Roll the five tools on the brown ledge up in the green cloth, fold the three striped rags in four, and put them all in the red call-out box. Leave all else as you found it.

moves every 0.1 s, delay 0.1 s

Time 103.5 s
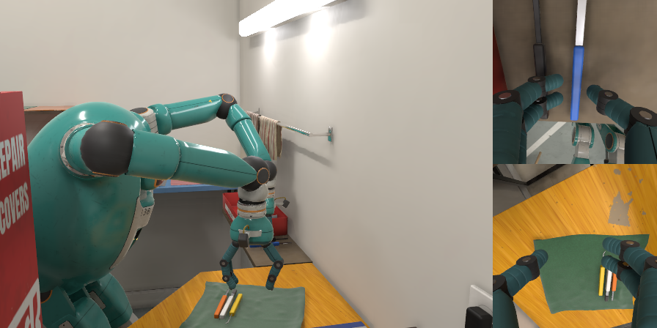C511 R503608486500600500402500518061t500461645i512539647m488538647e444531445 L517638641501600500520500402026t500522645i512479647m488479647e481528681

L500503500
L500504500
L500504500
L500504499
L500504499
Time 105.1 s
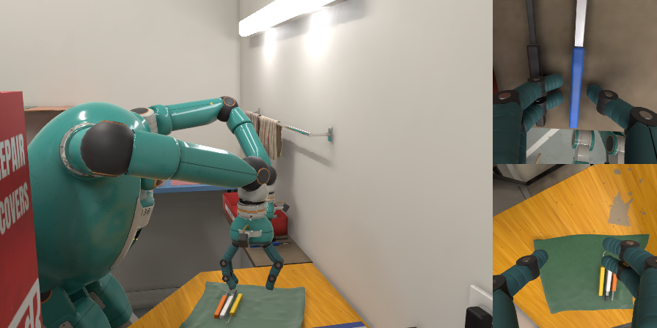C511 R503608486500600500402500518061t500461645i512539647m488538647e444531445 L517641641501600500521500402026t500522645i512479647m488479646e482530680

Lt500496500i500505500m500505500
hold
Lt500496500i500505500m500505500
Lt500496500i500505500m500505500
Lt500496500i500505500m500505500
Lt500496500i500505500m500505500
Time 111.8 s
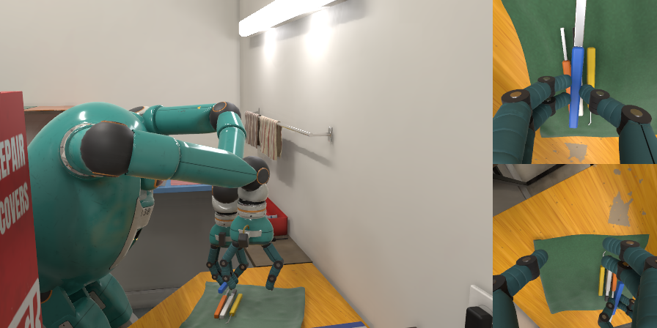C511 R503608486500600500402500518061t500461645i512539647m488538647e444531445 L488628534500600501596500471007t500513645i512489646m488489647e485532597

L497508491499492500500
L498511495500494500500
L499514498500497500500
L500515500
L500513500
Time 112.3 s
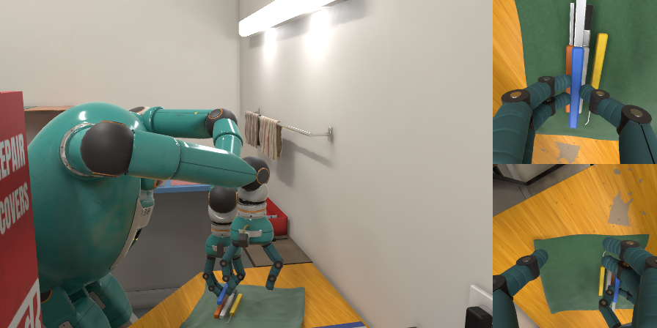C511 R503608486500600500402500518061t500461645i512539647m488538647e444531445 L487633529500600500599500483007t500513645i512489646m488489647e483537593

L500507500
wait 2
L500500500
hold
L500502500500499500500
L500503500
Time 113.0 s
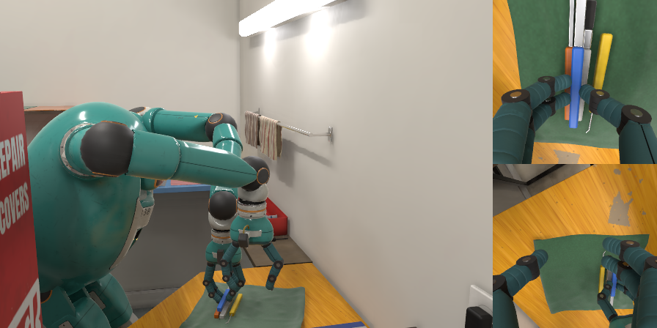C511 R503608486500600500402500518061t500461645i512539647m488538647e444531445 L487637529500600500599500483007t500513645i512489646m488489647e482539592

L500504500
L500504500
L500504500
L500500500
hold
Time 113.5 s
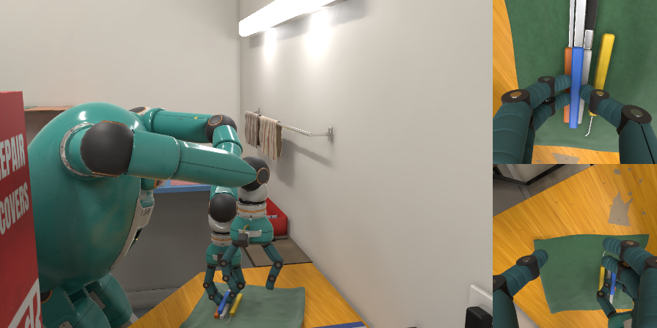C511 R503608486500600500402500518061t500461645i512539647m488538647e444531445 L487638529500600500599500484007t500513645i512489646m488489647e482540592

hold
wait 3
Lt500491496i500507497
L500499500t500496499i500503499m500504499
Lt500501500i500499500m500499500
L500499500t500502500i500498500m500498500
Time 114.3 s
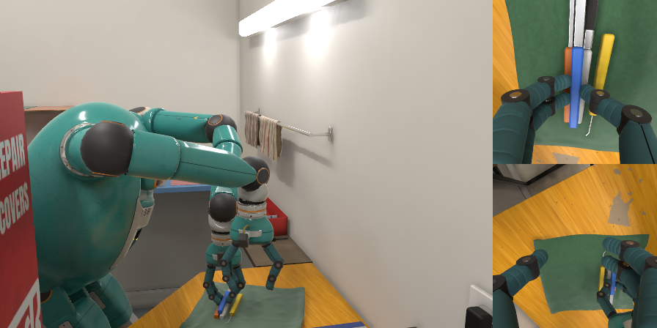C511 R503608486500600500402500518061t500461645i512539647m488538647e444531445 L487638529500600500599500484008t500514645i512488647m488488647e482540592

L500499500t500503500i500497500m500497500
Lt500503500i500496500m500496500
Lt500503500i500495500m500495500
hold
Li500498500
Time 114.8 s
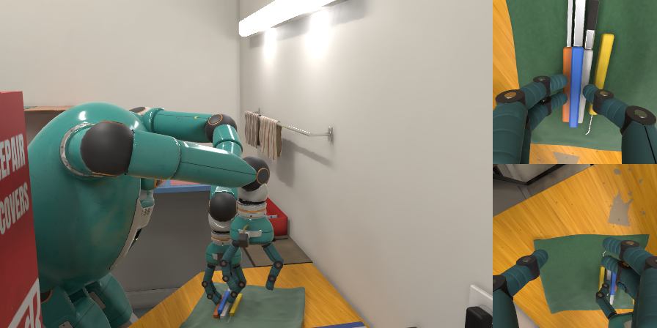C511 R503608486500600500402500518061t500461645i512539647m488538647e444531445 L487638529500600500599500484017t500518646i512484647m488484647e482540592

hold
L500499500t500504500i500496500m500496500
L500494501t500512500i500488500m500488500
L501487501t500518500i500483500m500483500
L502482502t500514500
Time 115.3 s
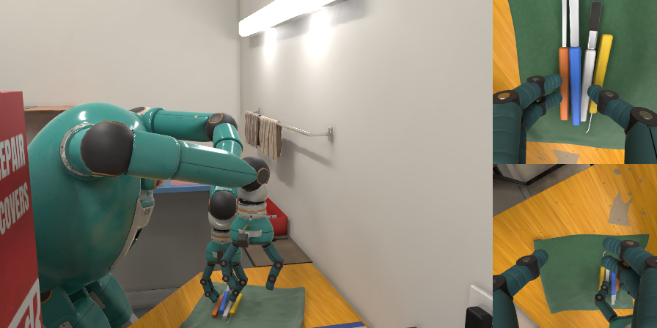C511 R503608486500600500402500518061t500461645i512539647m488538647e444531445 L487636530500600500599500484034t500526646i512475647m488475647e483539592

L502480503500501500500
L503484506501504500500
L504491510502507500500
L505495514502509499500
L505495518501510499500
